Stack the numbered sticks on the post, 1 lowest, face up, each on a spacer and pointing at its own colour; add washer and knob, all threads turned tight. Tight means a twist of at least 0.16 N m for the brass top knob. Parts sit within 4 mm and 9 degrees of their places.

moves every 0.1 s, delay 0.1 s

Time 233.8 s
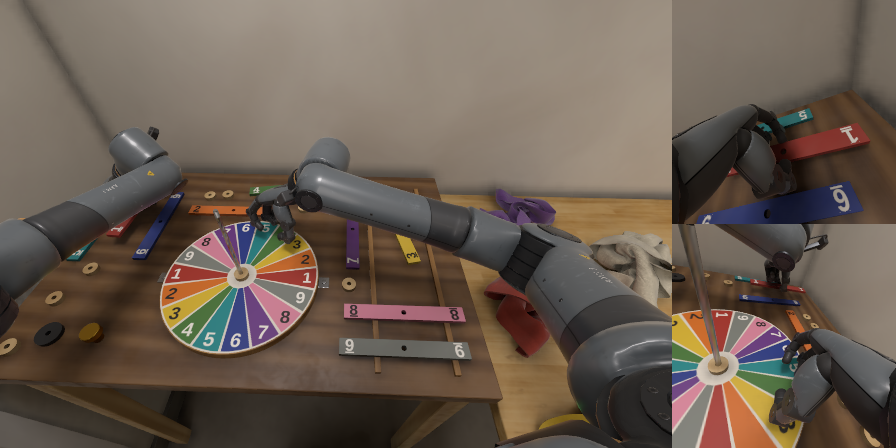C545 R472617362481595476429504570024t517519607i526574609m506544574r487540566e579584314 L385619384500596528599496513012t517474608i526435609m506456565r487458557e400566280

R539501542500528500500 L538471472500526500500t502491497i500508496e464489464
R539502542500528500500 L542471471499528500500t502490497i499510496r500499499e470486466
R537503540501526500500 L544471471499529500500t502489496i499511495
R533506534501522499500 L543472471499529499500
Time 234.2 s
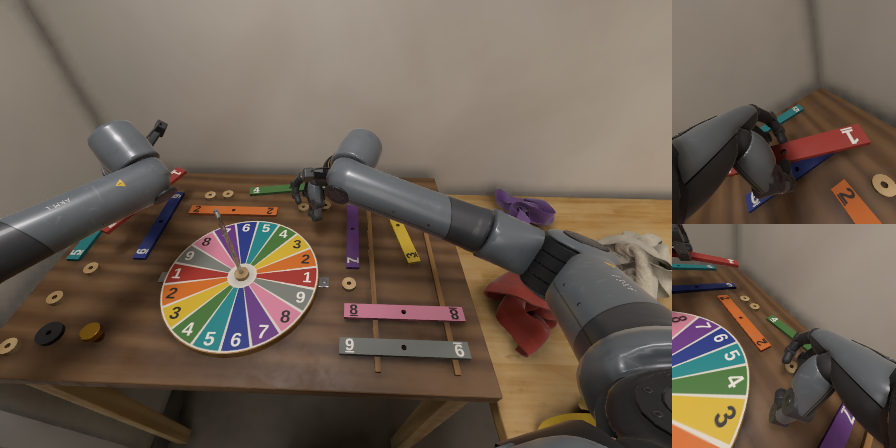C545 R488618382472595485463504593024t517519607i526574609m506544574r487540566e584585312 L402606372510596526596497473012t517473608i526435609m506455564r486457557e387561266

R521513522500515499500 L542471471499529499500t502487495i499513494
R510519511500508500500 L543471471499529499500
R503514503 L543471471499529499500
R501505501 L543471471499529500500
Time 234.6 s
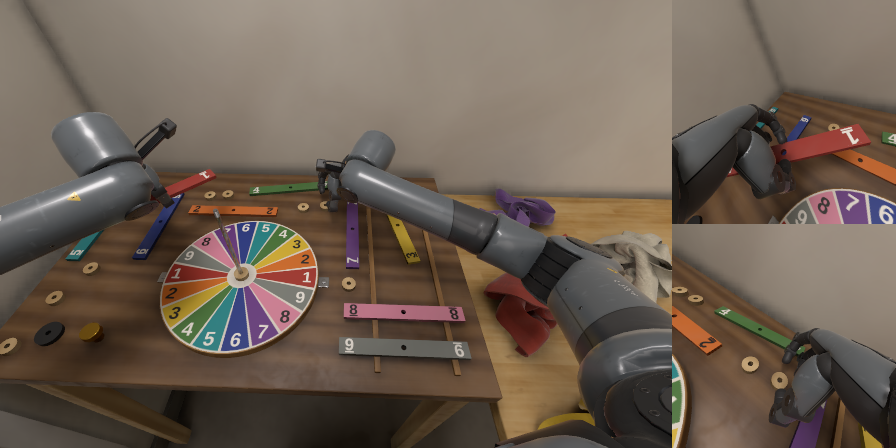C545 R496623391470595490482505598024t517519607i526574609m506544574r487540566e584587311 L419595361519596520580497440012t517473608i526435609m506455564r486457556e382556257

L544471472500528500500e493481485
L544471473500528499500
L541472474499527499500
L537476477499525499500
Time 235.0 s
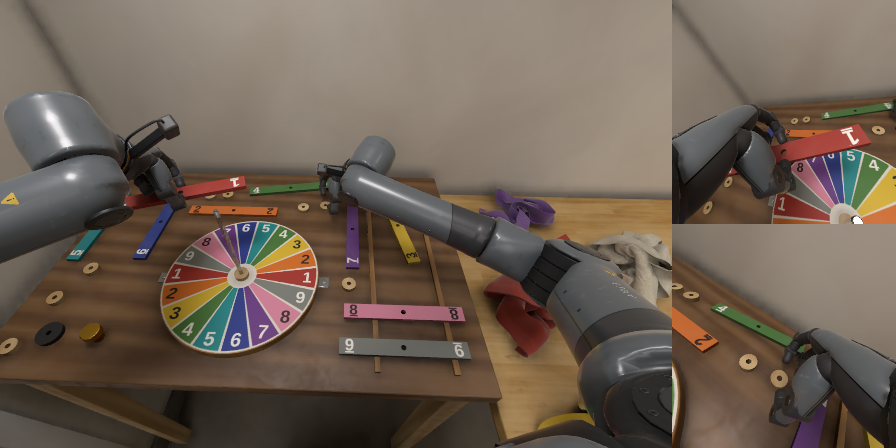C545 R496624391470595490482504598024t517519607i526574609m506544574r487540566e584587310 L438583349525596511548498412012t517473608i526435609m506455564r486457556e379549251

L528482483500519499500
R500500499500501500500 L519487488500512499500
L510493494499506499500t502489496i499511495
Lt502493498i499507497m500500499
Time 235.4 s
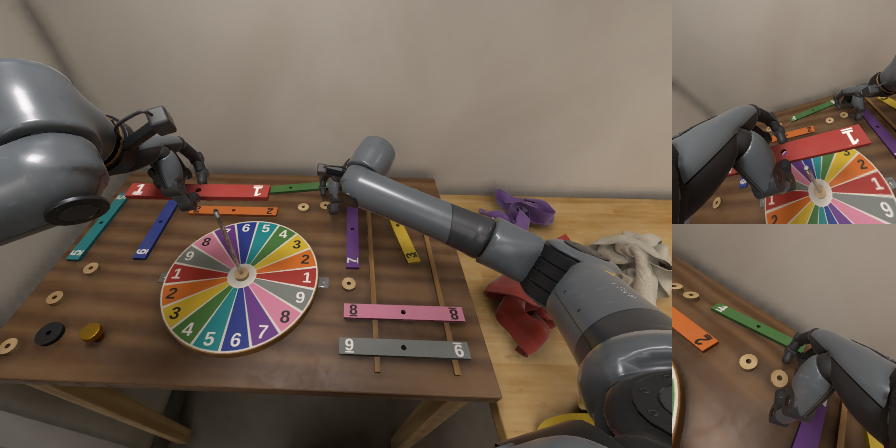C545 R496624391470595491483504598024t517519607i526574609m506544574r487540566e584587310 L450575340527596504522498402012t517473608i526435609m506455564r486457556e379545249

Lt502494498i499506497
hold
R500500500 L501501499
R498505501 L505504496499500500500
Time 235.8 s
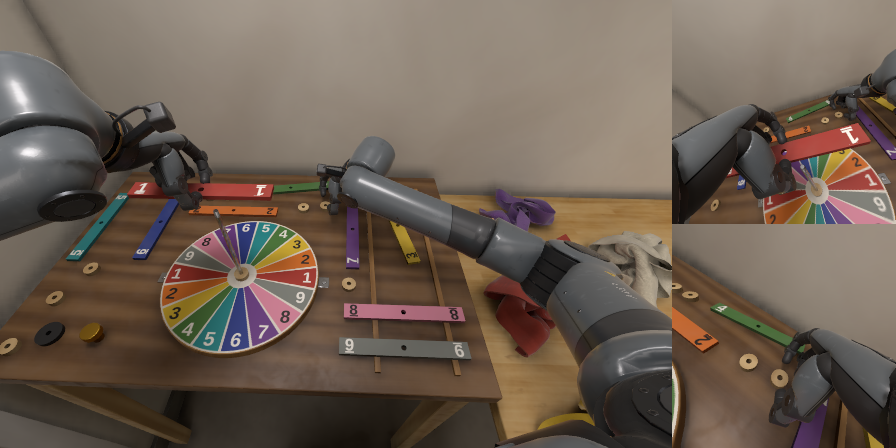C545 R496624391470595491483504598024t517519607i526574609m506544574r487540566e584587310 L451574340527596502520497402012t517474608i526435609m506455563r486457556e379545249

R497510502501500499500 L508507493498500501500
R497512502 L510508492497500501500
R499510500 L509508493497500500500
R500506500 L506507496
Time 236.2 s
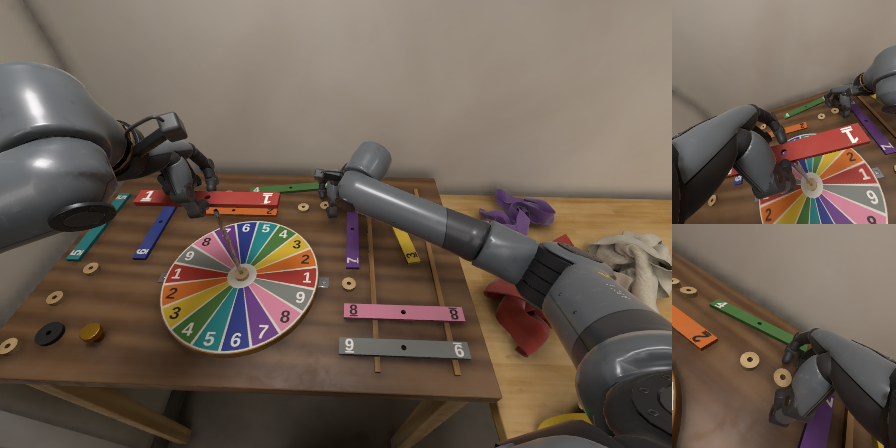C545 R495629391471595491483504598024t517519607i526574609m506544574r487540566e582589310 L454577337527596499520494402012t517474608i526435609m506455563r486457556e380546251

R500502500 L502507498
L500506499
L499505500
L500502500
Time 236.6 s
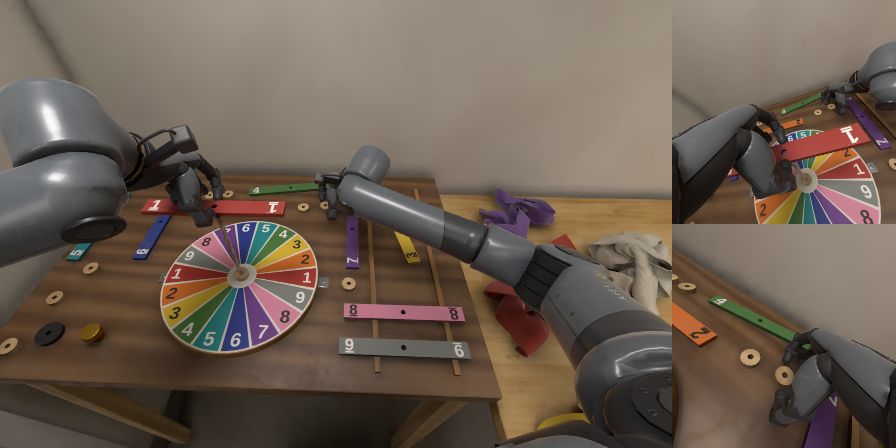C545 R495629392471595491483504598024t517519607i526574609m506544574r487540566e582589310 L455580336527596498520493402012t517474608i526435609m506455563r486457556e380547251

hold
hold
hold
R501501499500499500500t500505500i499495500 L500509500t502495498m500500501
R501502499t500510500i499490500 L500520500
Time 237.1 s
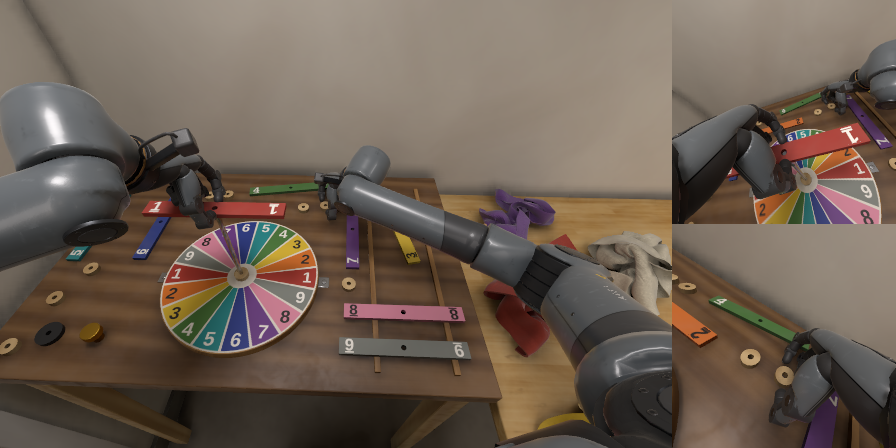C545 R495629391471595491483504598024t517519607i526574609m506544574r487540566e582589310 L455581336527596498520493402012t517474608i526435609m506455563r486457556e380547251

Rt501502500i500498500 L500534499i499505498
Rt501504499i500497498m500500498r500500498 L500545499499499500500e500516499
Rt501506498i500495497m500500497r500500497 L500550500t501496499r500500501
L500551500t501495499
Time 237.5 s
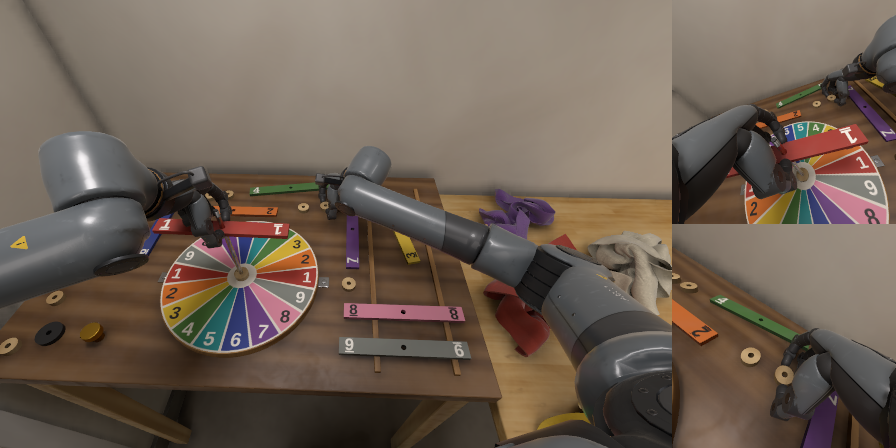C545 R496630391471595491482504598016t517524607i526568608m506544574r487540566e582589310 L455594336527596498521492402012t518474608i526435609m506455564r486457556e379553251

R500499501t500505499m500500497r500500497 L501551499t501496499m500500501
R500497501t500504500i500496500m500500497r500500497 L501548499
R500497500t500501500i500498500m500500497e502496501 L500537499
Ri500499500m500500497r500500497 L501526499t501495498
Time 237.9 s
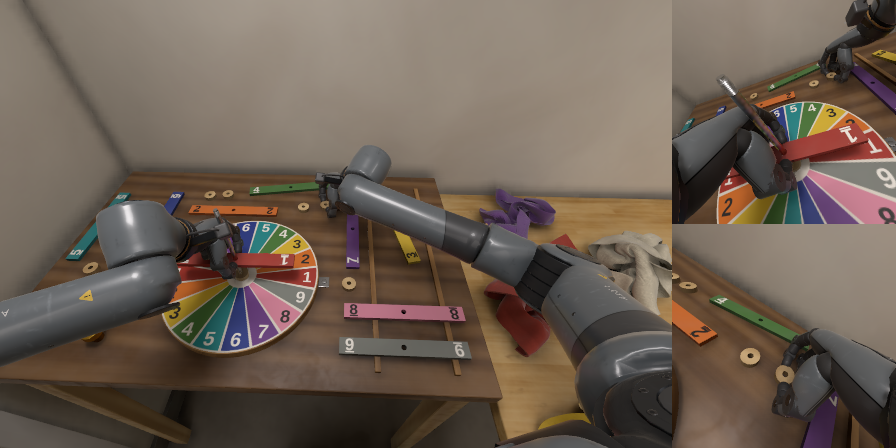C545 R496629391471595491482504598011t517528606i526565607m506544570r487540562e582589310 L455616336527596498521492403012t518474608i526435609m506455564r486457557e381564250

Rm500500497 L501513499t501494498i500506497
Rt501502500i500497500m500500497r500501498 Lt501493498i500507497m500500499
Lt501493498i499508497r500500499
Lt501492497i499509496
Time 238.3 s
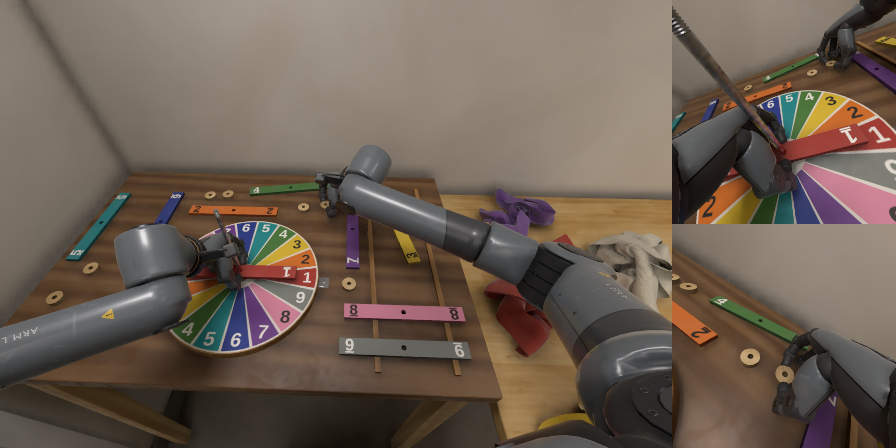C545 R496629391471595491482504598011t517528607i526566608m506544567r487541559e583588310 L455623336527596498521492403012t518473607i526435609m506455564r486457557e381568250

R500498500 Lt501494498i499507497
R500489500 Lt501498499i500502499r500500501
R499479498t501504499i500496498r500501500 Lt500501500i500499500r500500501
R493468489 Lt500502500
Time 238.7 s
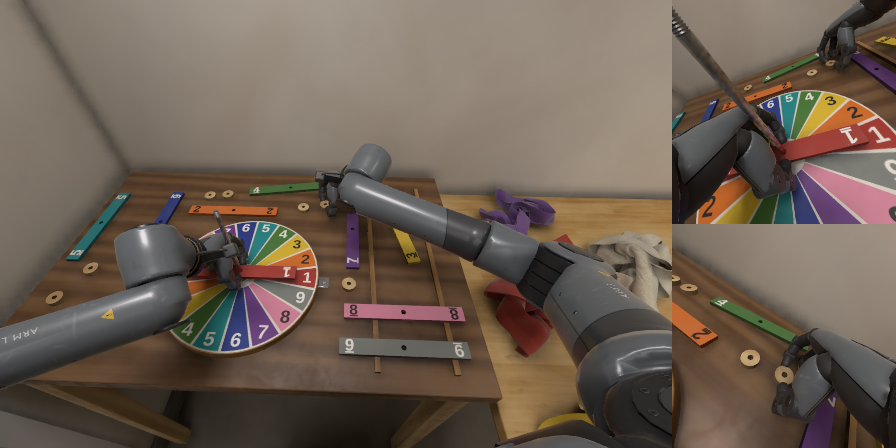C545 R496627391471595491482504598011t517527607i526565609m506544566r487541559e583588310 L455623336527596498521492403012t517473607i526435609m506455564r486457556e381568250

R486462479 Lt500503501i500498500
R480461470 Lt500503501i500498500
R475464463t501505499i500496499r500500499 Lt500506501i500494500m500500502r500501501
R473466460i500495498m500501499e494494506 Lt500506500i500493499m500500506r500501505
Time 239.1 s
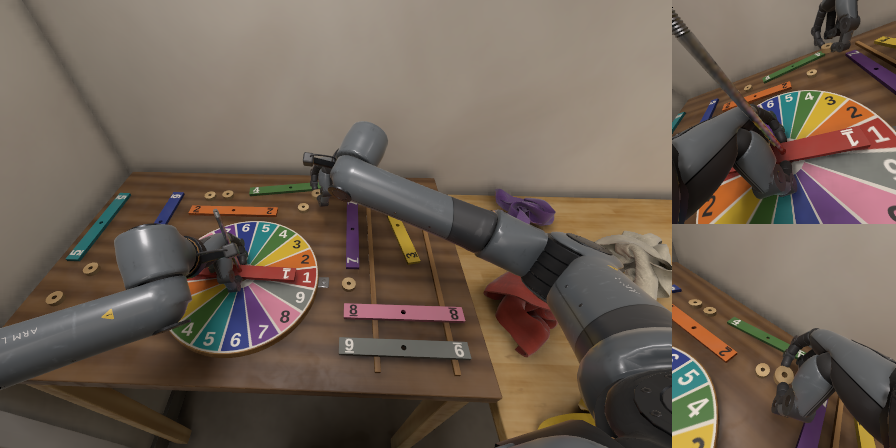C545 R489610381471595492482503598011t517527607i526565608m506544566r487542559e583585312 L455623336527596498521492403017t517477608i526432609m506455564r486457557e381568250

R473467460499500501500t501506498i500494498m500501498r500501498e491493508 L498499500m500502507r500501505
R472467460t501507498i500493497 L491492500i500498500m500501508r500501505
R473467460 L482484501r500501505
R473466460 L468480508m500500504
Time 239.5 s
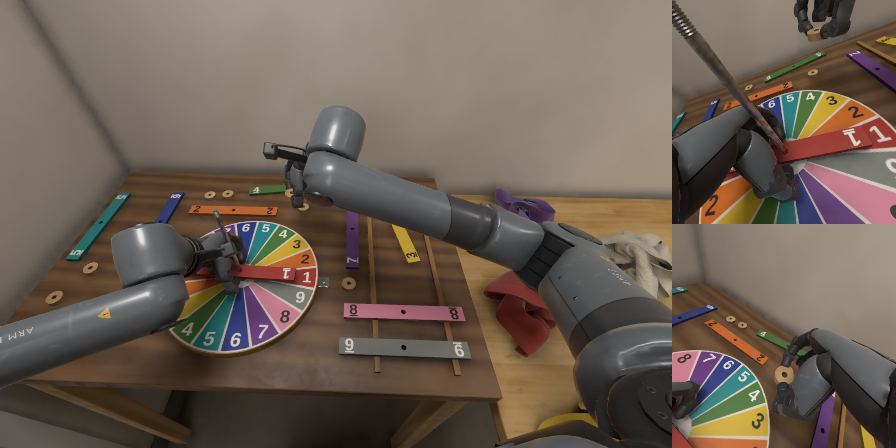C545 R479597365470595491483503598011t517528607i526565608m506545564r486543557e579583315 L454622336527596498521492403024t517482608i527426609m506457571r487459562e380566249

R473467460 L458480516e493473487
R473468461 L458482530501501500500m500500501r500500501e498479500
R475470464 L463483543
R481477473 L467485549501501501500
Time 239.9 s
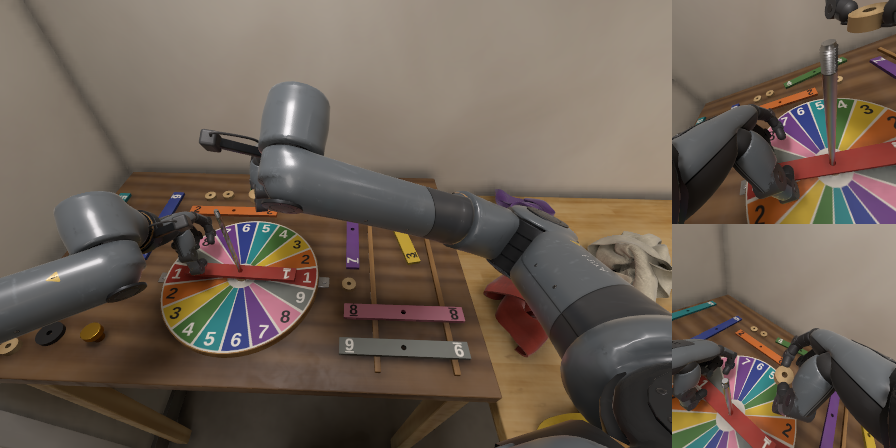C545 R468583348470595491483503598011t517528607i526565608m506545564r486543557e568579320 L438613344527596499520493402024t517482608i526426609m506457575r487459566e378556245

R488484482 L468485550502501501500r500500501
R494492491 L468484549
Rt501504499i499495498 L468484549502500500500
Rt501502499i500497499 L469485547502500500500
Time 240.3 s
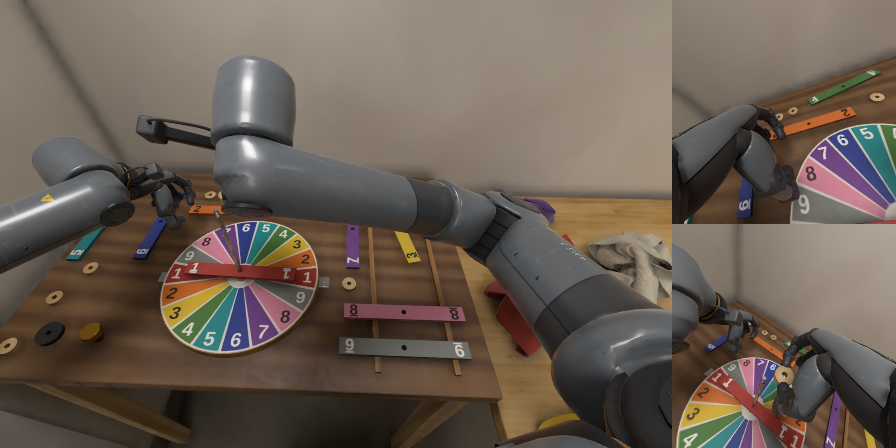C545 R462575338470595491482504598011t517528607i526565608m506545564r486543557e560576322 L421605367527596499519494402024t517482608i526426609m506457575r487459567e383557259

Rm500499502r500499501 L470487545502500501500
Rr500499502 L476489535e515496525
Rm500499502 L484493523501500501500
L492496512
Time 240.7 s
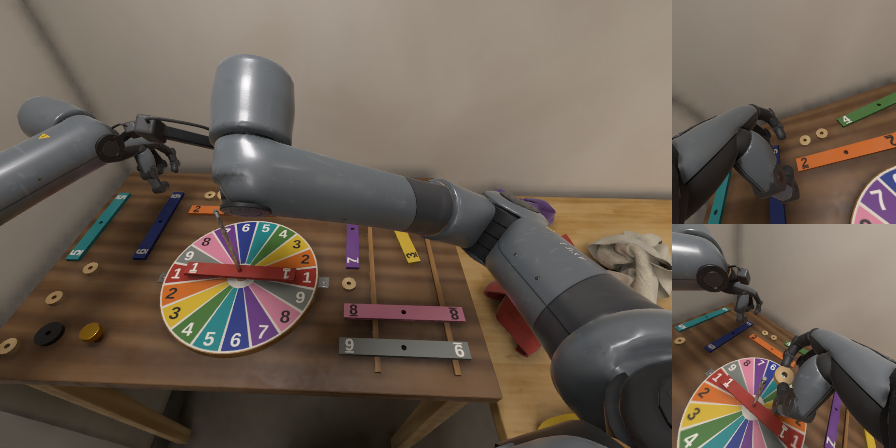C545 R462575338470595491482504598011t517527607i526565609m506544565r487542558e560576322 L411600383527596501518496402024t517482608i526426609m506457575r487459567e388556268

hold
hold
hold
R494502497
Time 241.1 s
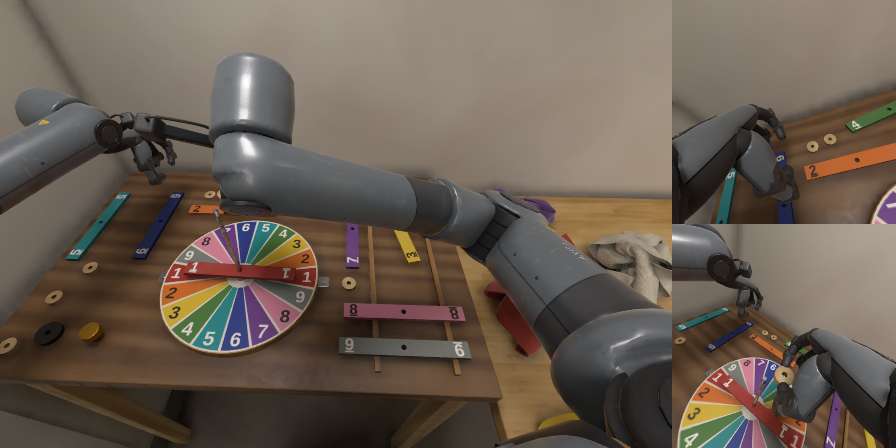C545 R462575338470595491482504598011t517527607i526565609m506544566r487542559e560576322 L409599386527596501518496402024t517482608i526426609m506457575r487459567e390555271

R489505495
R487505494e491497501
R488504495
R493505497
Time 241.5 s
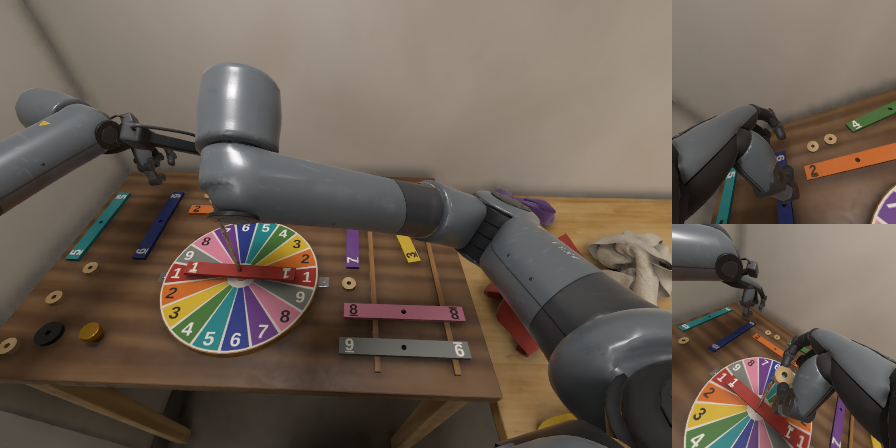C545 R458577337470595491482504598011t517527607i526565609m506544566r487542559e557575322 L409599386527596502518497402024t517482608i526426609m506457575r487459567e390556271

R498506499 L500500500
R500506500
R500505500
hold
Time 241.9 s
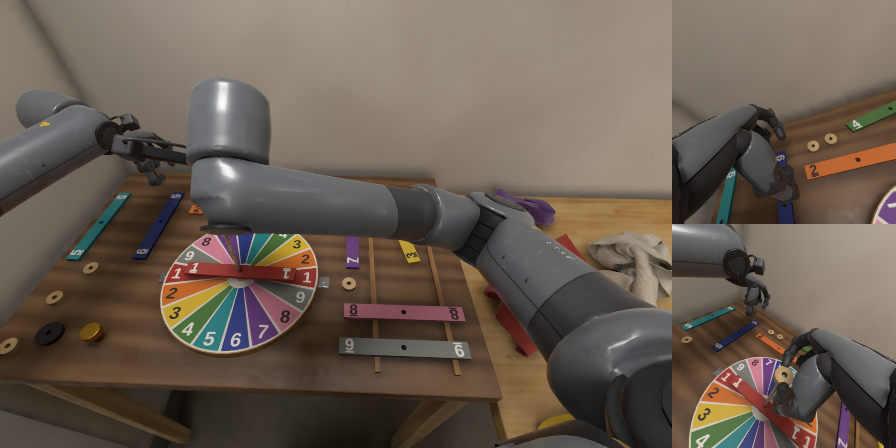C545 R456579336470595491482504598011t517527607i526565609m506544566r487542559e556576322 L408600386527596502518497402024t517482608i526426609m506457575r487459567e390556271

hold
hold
R501509500
R501519500
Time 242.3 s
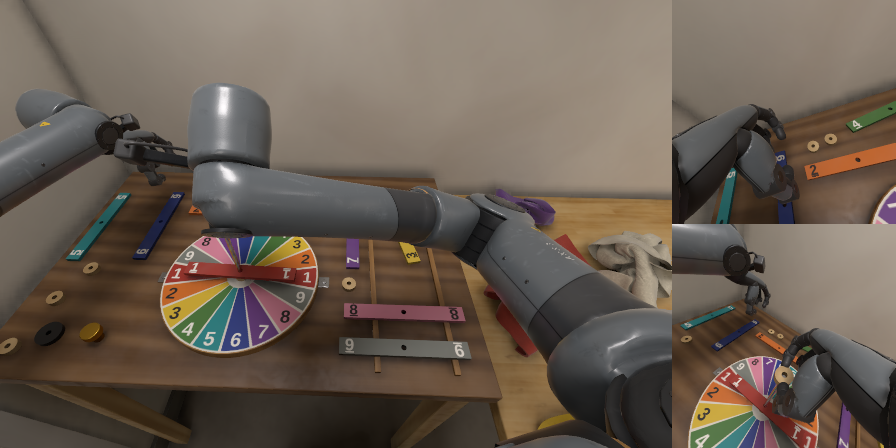C545 R456580336470595491482504598011t517527607i526565609m506544566r487542559e556577322 L408599386527596502518497402024t517482608i526426609m506457575r487459567e390556271

R501532499
R500541499500500499500
R500547499e512516491
R500550499m500500501e513517490
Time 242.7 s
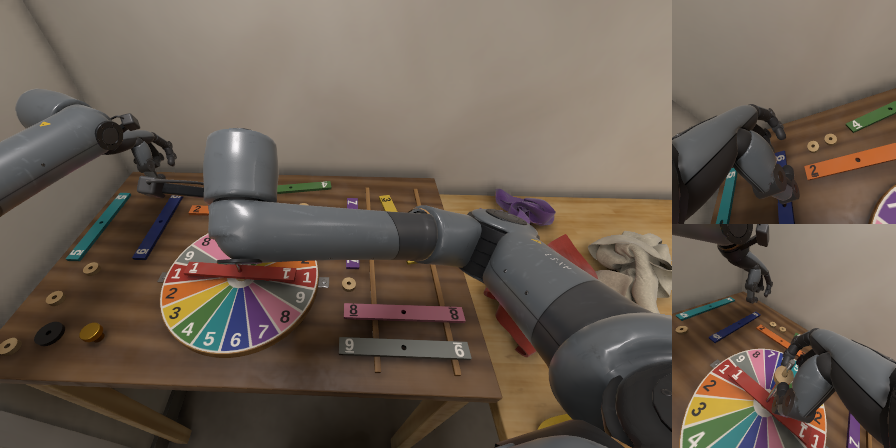C545 R456596336471595491482504598011t517527607i526565609m506544566r487542559e561584318 L408599386527596502518497402024t517482608i526426609m506457575r487459567e390556271

R501549499t501503500e511517490
R501545499t501504499i500496498
R501535498i499495497m500501499r500500499
R500524498t501505498i499494497m500501498
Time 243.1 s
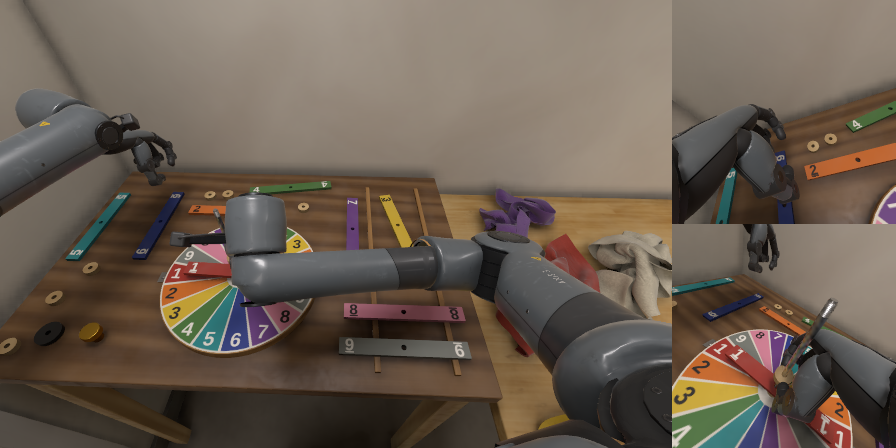C545 R456614336471595491482504598011t518528607i526565609m506544567r487542559e564589315 L408599386527596501518497402024t517482608i526426609m506457575r487459567e390556271

R500512499500499500500t501506498i499493497r500501498
R501504499i499492497m500500498
Rt501507499
hold
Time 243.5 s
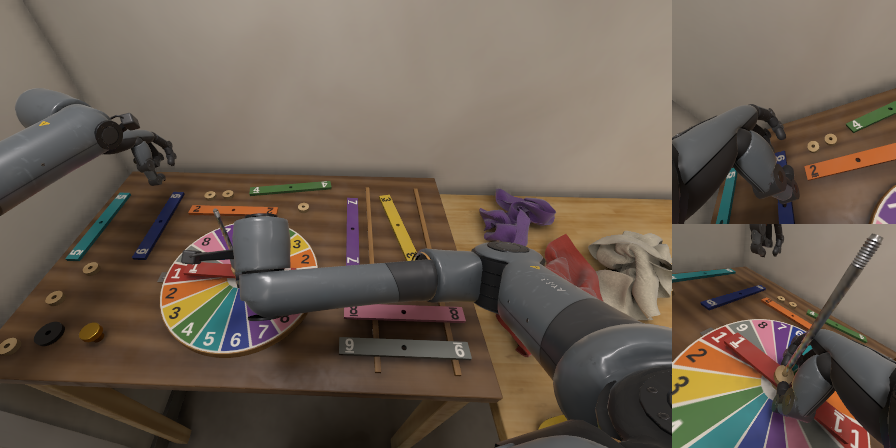C545 R456620336471595491482504598010t518528607i526565608m506545565r486543557e565591313 L408599386527596502518497402024t517482608i526426609m506457575r487459567e390556271

hold
Rt501506498 Le499489499
Le499481501
Re500500500 Le500477500
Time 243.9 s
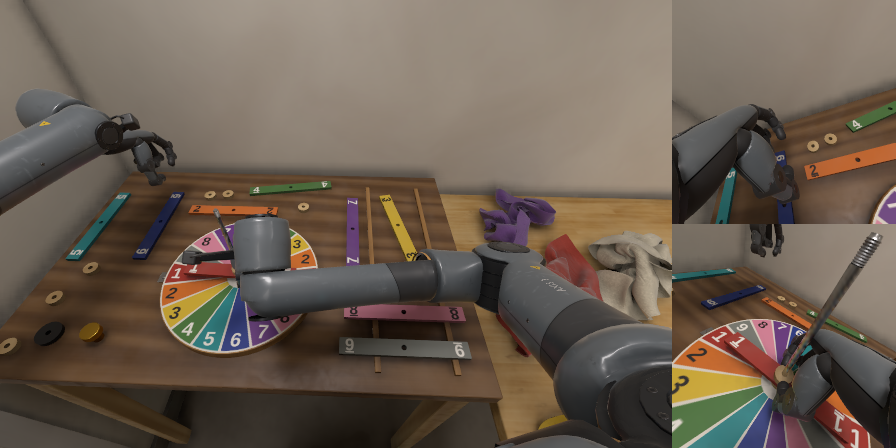C545 R456621336471595491482504598010t518529607i526566609m506545564r486543557e565591313 L409600386527596502518497402024t517482608i526426609m506457575r487459567e390552271

Le501477501
Le502477500
Le504476502
Le505478503
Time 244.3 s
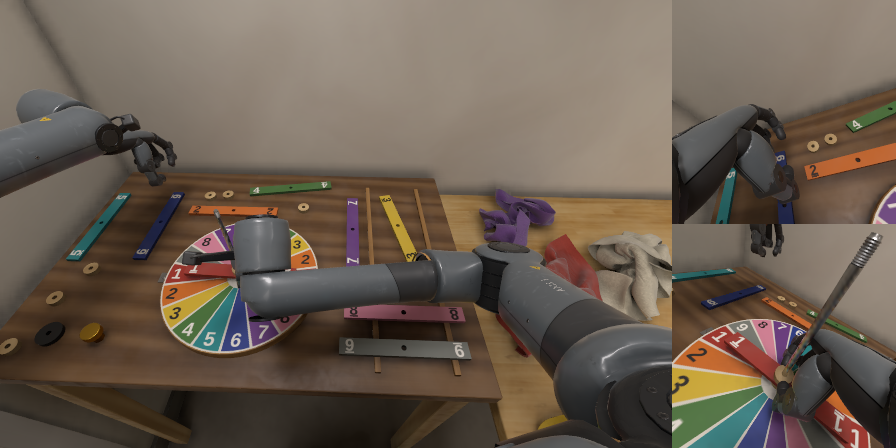C545 R456621336471595491482504598010t518529607i526566609m506545564r486543557e565592313 L409600386527596502518497402024t517482608i526426609m506457575r487459567e390544271

Le506479503
Le507479503
L500499499e506484503
hold
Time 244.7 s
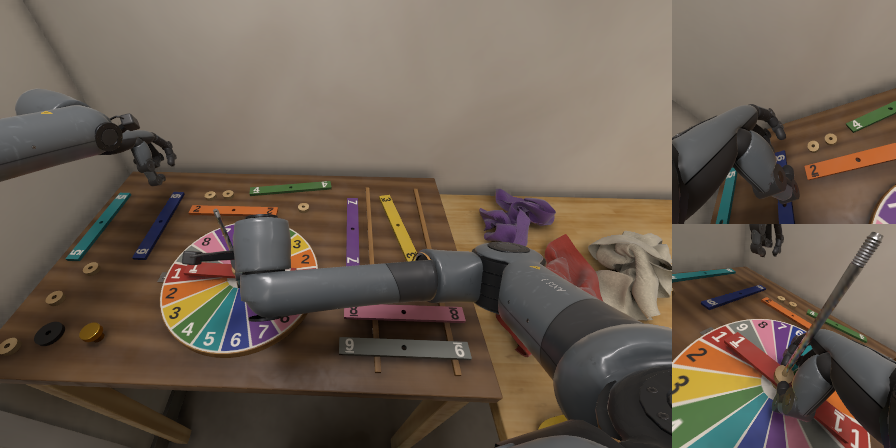C545 R456620336471595491482504598010t518529607i526566609m506545564r486543557e565592313 L409600386527596502518497402024t517482608i526426609m506457575r487459567e393535273

L500500499
hold
hold
Rt501505498 L508504500
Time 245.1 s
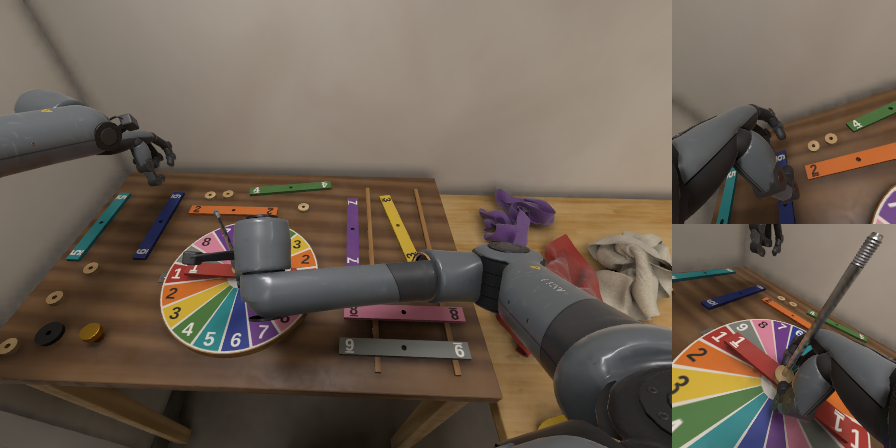C545 R456621336471595491482504598010t518529607i526566609m506545564r486543557e565592313 L408600386527596502518497402024t517482608i526426609m506457575r487459567e393533273

Rt501502499i500496498 L518510500500500499500
Rt500499500i500501500 L529517499
Rt500499500 L536522498
Rt500498500i500502500 L542525498e510501512
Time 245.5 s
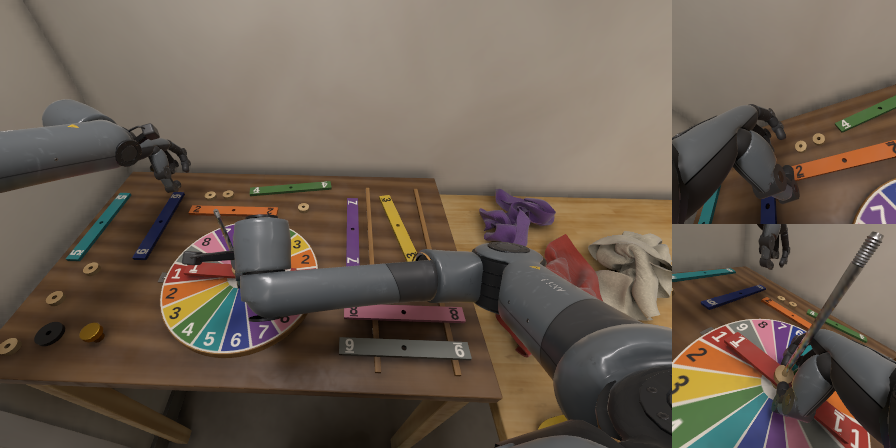C545 R456621336471595491482504598012t518528607i526567609m506545564r486543557e565592313 L420606386527596501518496402024t517482608i526426609m506457575r487459567e395534276

R500499500t500497501i500502500 L544527498
Rt500496500i500503500 L540529499
R501498501t500493500i501507500m500499505r500498504 L532530499500500499500
R508491503t500493500i501505500m500499507r500497506 L519526499
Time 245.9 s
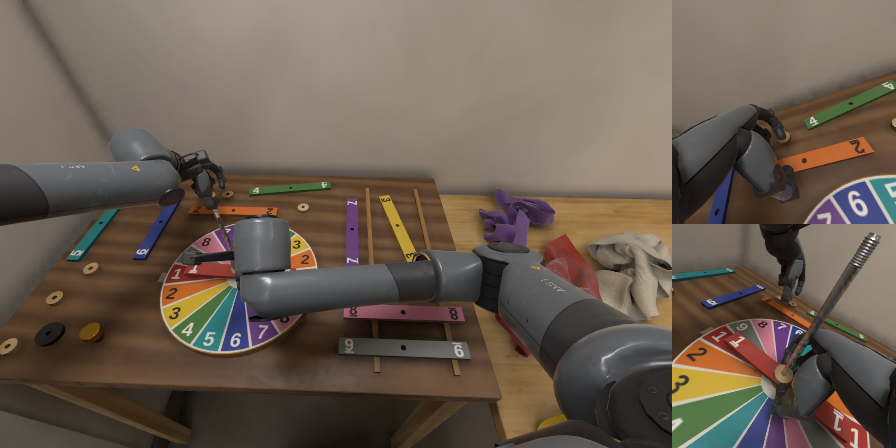C545 R456620336471595491482504598018t518524607i526571609m506544565r486543557e565592313 L436619386527596501518496402024t517482608i526426609m506457575r487459567e399538281

R519484507m500499508r500498507 L508519499
R534479513500496500500m500500506r500499506 L502510499
R546478519500490500500m500500504r500500504e550481496 L502503500
R551480523500482500500e557473492
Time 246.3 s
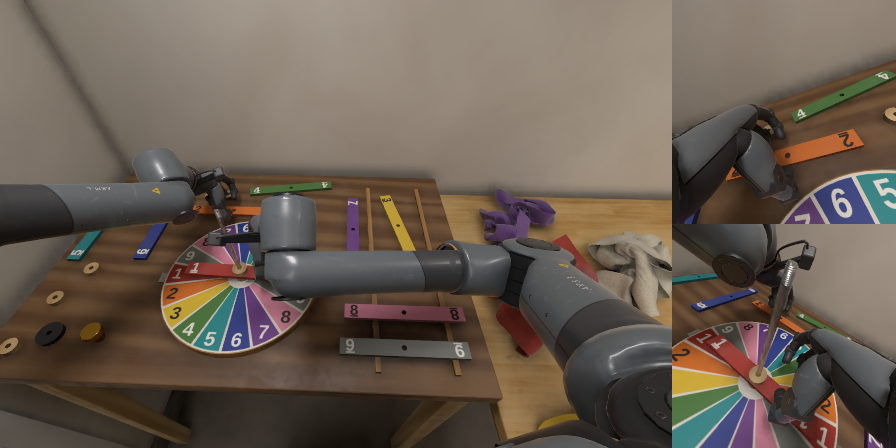C545 R470612342472595489475504597024t518519608i526574609m506543573r487540565e579586313 L439625386528596502518496402024t517482608i526426609m506457575r487459567e400542283

R551484524500476500500r500500501
R551489525500472499500m500500501r500500501
R552495526500471499500
R552499526500472500500
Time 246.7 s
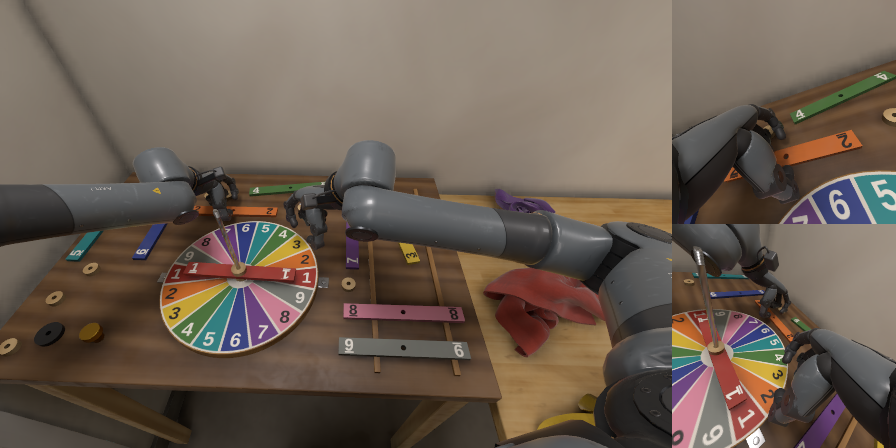C545 R489608351478596481443504582024t518519608i526574609m506543574r487540566e597576308 L439624386528596502518496402024t517482608i526426609m506457575r487459567e400542283

R553504526500472500500
R553509525500472500500
R552512525500471500500
R551514524500471500500
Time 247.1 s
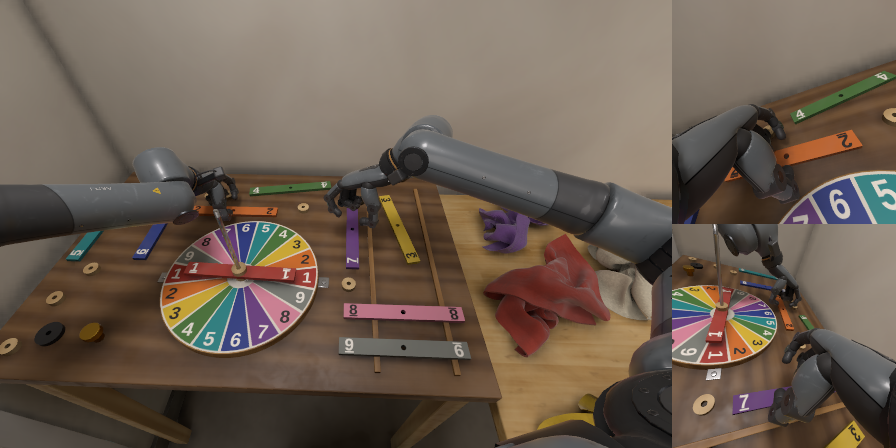C545 R513610362488596474415503552024t518519608i526574609m506543575r487540567e607566303 L439624386528596502518496402024t517482608i526426609m506457575r487459567e400542283

R550514523501471500500
R547516521501473499500
R542518519500476499500
R528521512500483499500
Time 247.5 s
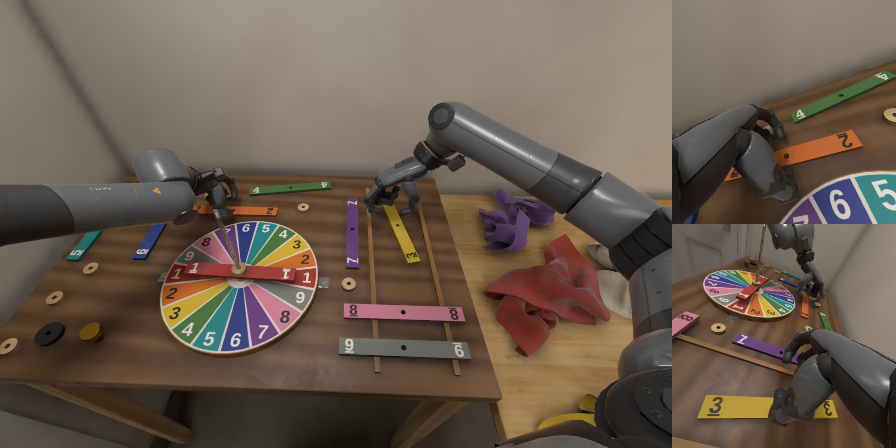C545 R537618374500596472400502509024t518519608i526574609m506543575r487540567e600569308 L439624386528596502518496402024t517482608i526426609m506457575r487459567e400542283

R513522506500491499500
R505515502
hold
hold
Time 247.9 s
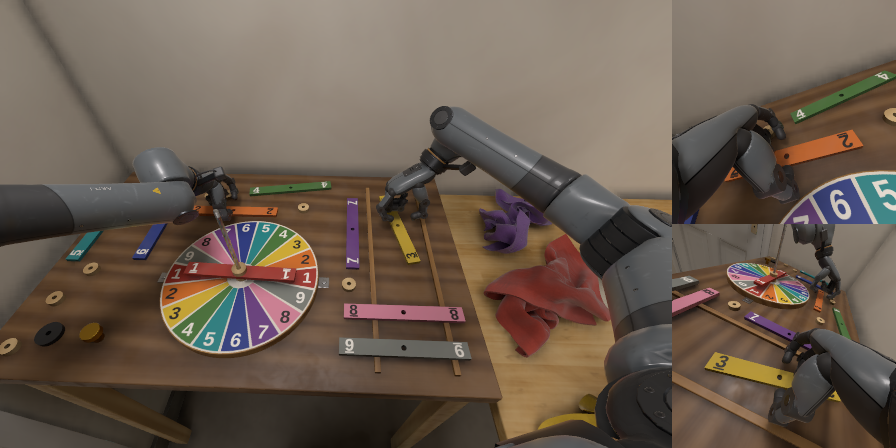C545 R540624375502596472400503501024t518519608i526574609m506543575r487540567e597572310 L439625386528596502518496402024t517482608i526426609m506457575r487459567e400542283

hold
L498506501e503501503
L497512502
L498514502500499500500
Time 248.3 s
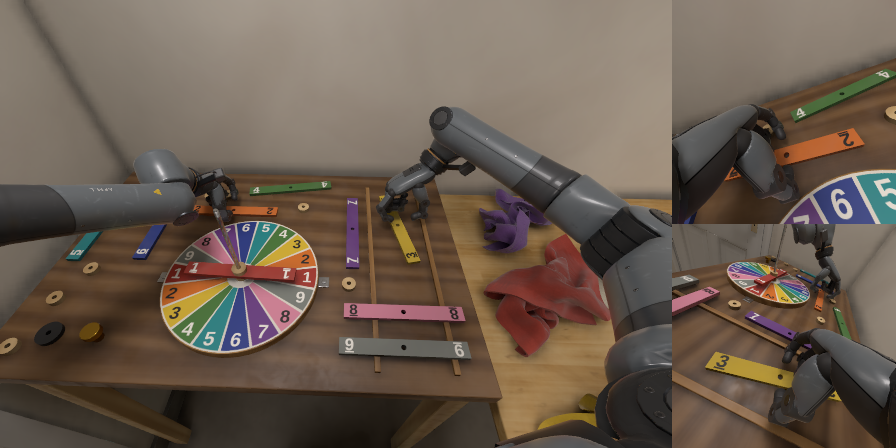C545 R540624375503596472400503501024t518519608i526574609m506543575r487540567e597571310 L438626386528596502518496402024t517482608i526426609m506457575r487459567e401541283

L499513501
L501507500
hold
L500502499
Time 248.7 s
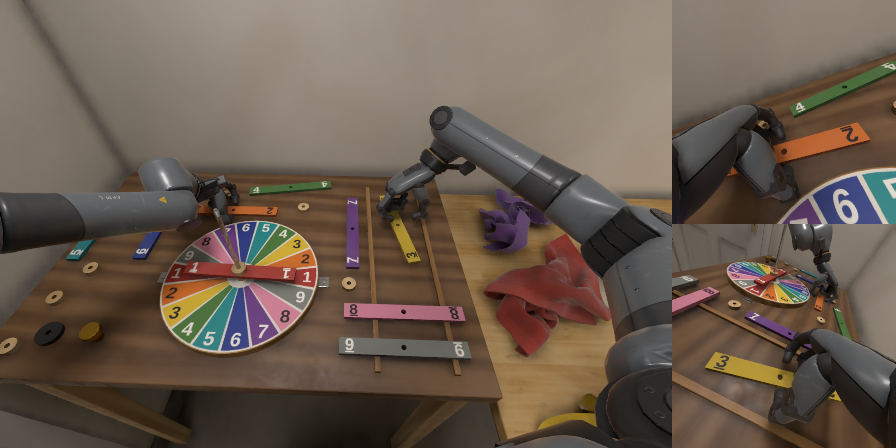C545 R540623375503596472400503501024t518519608i526574609m506543575r487540567e597571310 L438630387528596502519496402024t517482608i526426609m506457575r487459567e401545284

hold
Lt501497500i500503500
Lt500491500i499508500
L499502500500501500500t500488500i499512500
Li499507500
Lt500495500i500502500
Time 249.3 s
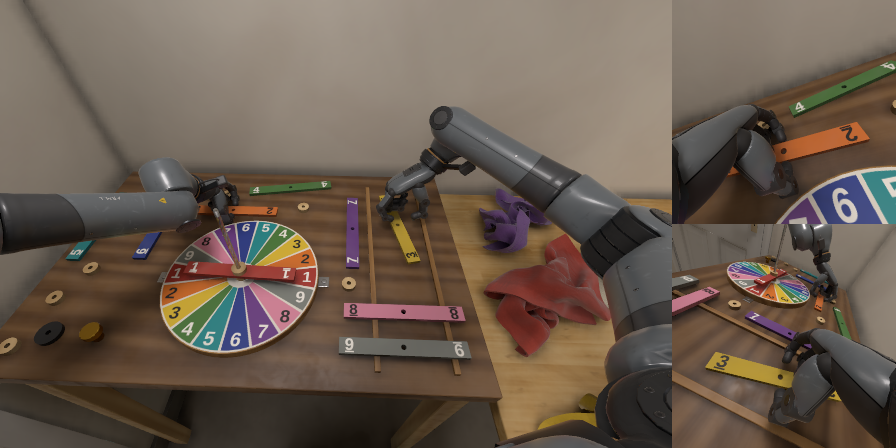C545 R540624376503596472400503501024t518519608i526574609m506543575r487540567e597571310 L438630387528596502518497402012t517474608i526434609m506457575r487459567e401545284

Lt501502499i500503498m500500499r500500499
Lt501498497i499509495m500500497r500500497
L500502500t501494497i499512494
Li499510495m500500497r500500497
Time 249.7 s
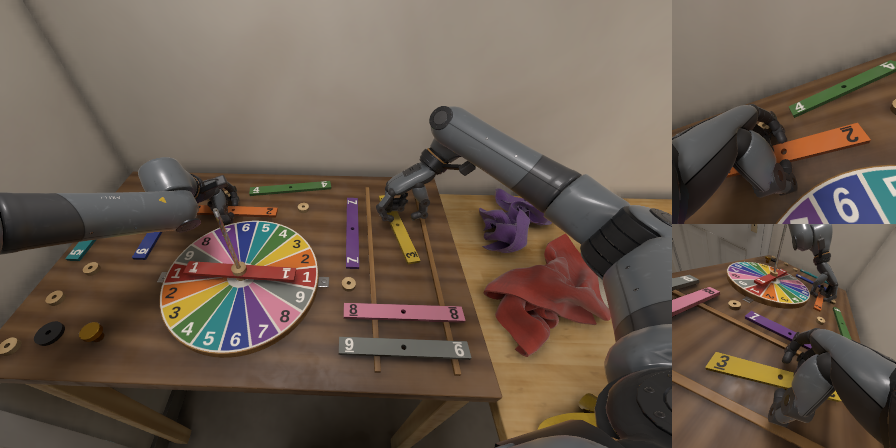C545 R540624375503596472400503501024t518519608i526574609m506543575r487540567e597571310 L438630387528596502518497402012t518475607i526435608m506456574r487459566e401545284

Lt501489497i499513495m500500497r500500497
L500500500m500500497r500500497
L500496500m500500497r500500497
L500490499m500500497r500500497
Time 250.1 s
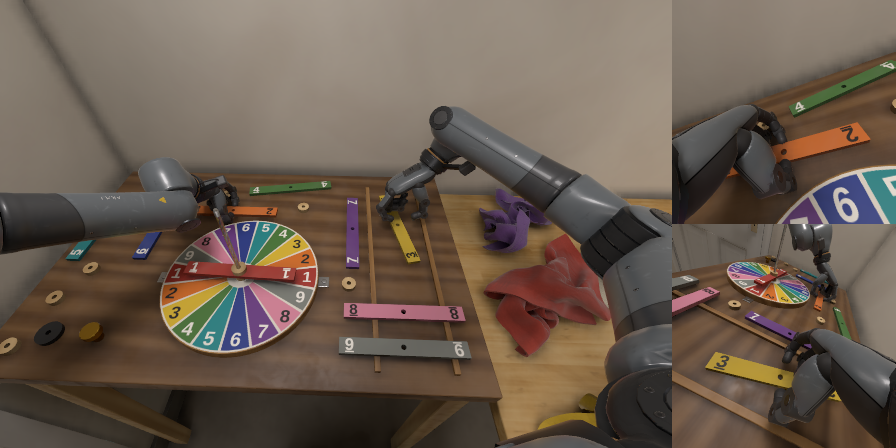C545 R540624375503596472400503501024t518519608i526574609m506543575r487540567e597571310 L438630387528596502518496402012t518474607i526435609m506456570r487459562e401545284

L498478497500499500500t501493497i499509495m500500497
L496467490500498500500t501497498i500506497m500500497r500499497e490478488
L492461477500496500500m500500497e481473476
L488461463500494500500t501496498i500507497m500499498e475472465
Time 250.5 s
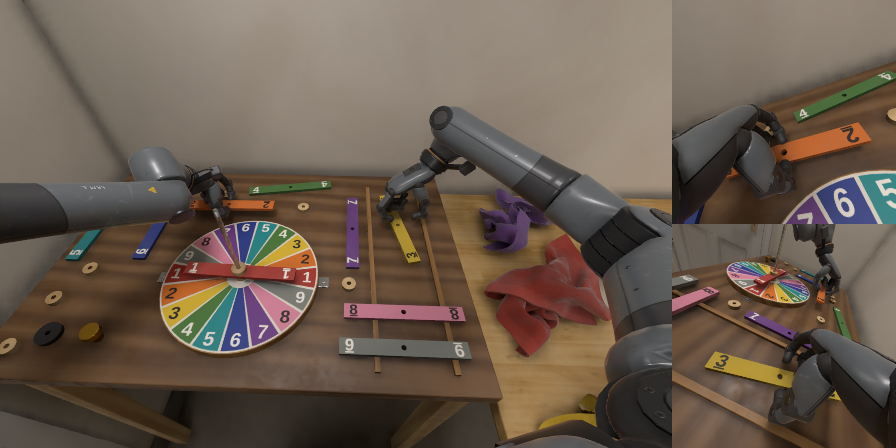C545 R540624375503596472400503501024t518519608i526574609m506543575r487540567e597571310 L437619383528596502521497402011t517474608i526435609m506456566r487459558e396536277

L489461456500493500500t501495498i499509496r500499499
L492461454499492500500t501494497i499510495m500499499
L499461455499491500500t501492497i499511495r500499499
L506460456499491500500t501491496i499512494
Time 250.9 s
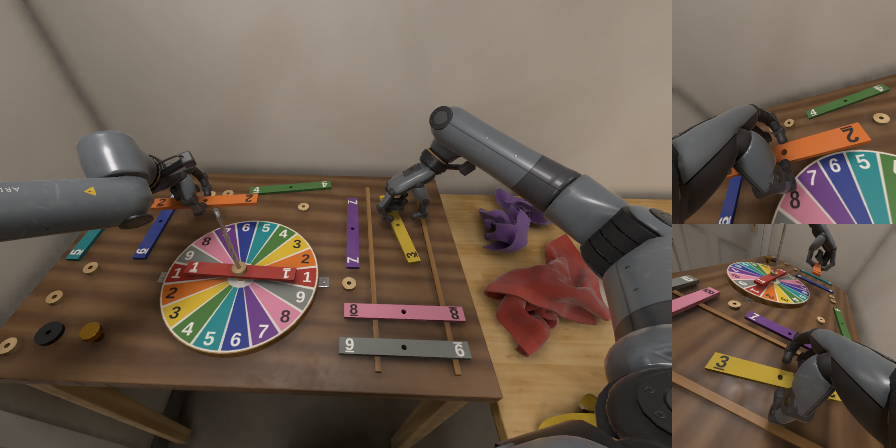C545 R540624375503596472400503501024t518519608i526574609m506543575r487540567e597571310 L433604367527596506530497405012t517474608i526435609m506455564r487458557e388528264

L514460458499491500500t502490496i499513493
L520461461499491500500e497483474
L527463465499492500500e502482484
L531466470499493500500
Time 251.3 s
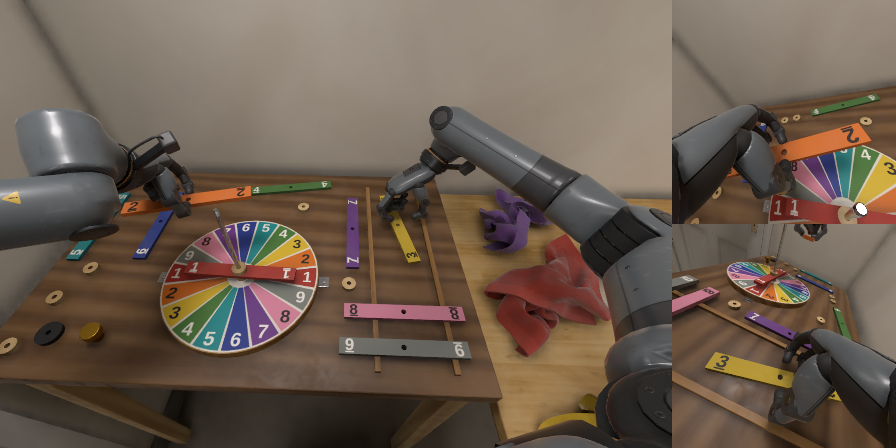C545 R540624375503596472400503501024t518519608i526574609m506543575r487540567e597571310 L438587349526596510543497410012t517474608i526435609m506455563r486457556e384522248

L528474479499494500500
L521483487499496500500
L511492494
L503498498t501494497i499510495
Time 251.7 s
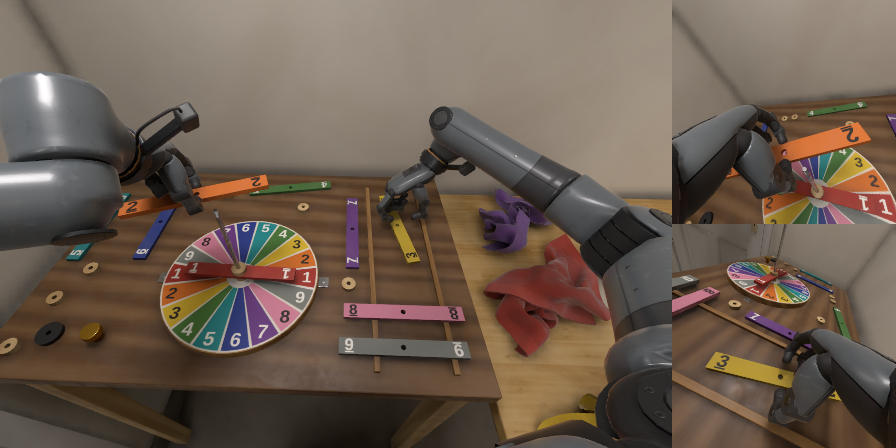C545 R540624375503596472400503501024t518519608i526574609m506543575r487540567e597571310 L450575339525596512551497414012t517474608i526435609m506455563r486457556e386516247

Lt501497499i500507497
hold
L501500500499500500500
L506502498t501497498
